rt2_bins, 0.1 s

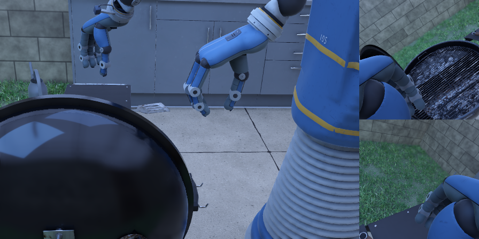R 934 -86 948, 7 5 -100, 58 -82 0, 75, tips 26 24 198, 37 125 200, 7 126 200, -22 127 194. L 585 385 1017, 0 0 -100, -100 0 0, 43, tips 26 -40 198, 37 -110 200, 7 -110 199, -22 -110 194. Camera 806 1403 1469, -11 -89 -44, -99 10 5

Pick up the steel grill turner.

0 132 129 125 128 128 128 130 128 128 128 128 128 128 128 128 128 128 128 128 128 128 128 128 128 128 183 128 128 128 128 128 128 128 128 128 128 128 128
